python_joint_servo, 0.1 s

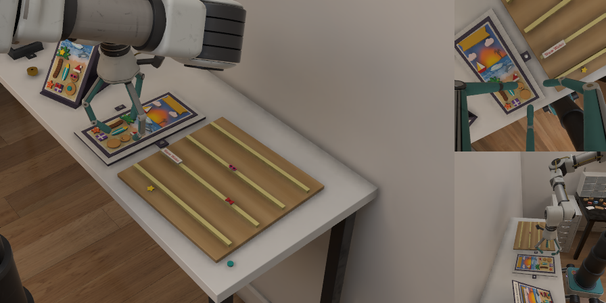R joints 69 11 -111 106 61 -73 -110, 391 99 59, 0 0 -100, -84 -54 0, 61, tips 0 -35 182, 33 19 190, -32 19 190. Torso joints 531. Base. Camera -70 -912 925, 45 62 -65, 81 -59 0
arm.servo_j([1.197, 0.198, -1.945, 1.851, 1.071, -1.275, -1.917])
arm.gripper.move(0.061)
arm.move_thumb(0.000, -0.035, 0.182)
arm.move_index(0.033, 0.019, 0.190)
arm.move_middle(-0.032, 0.019, 0.190)
torso.move(0.531)
base.move(0.000, 0.000, 0.000)

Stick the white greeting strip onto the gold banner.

arm.servo_j([1.195, 0.237, -1.935, 1.863, 1.067, -1.274, -1.876])
arm.gripper.move(0.042)
arm.move_thumb(0.000, -0.024, 0.167)
arm.move_index(0.024, 0.013, 0.167)
arm.move_middle(-0.023, 0.014, 0.168)
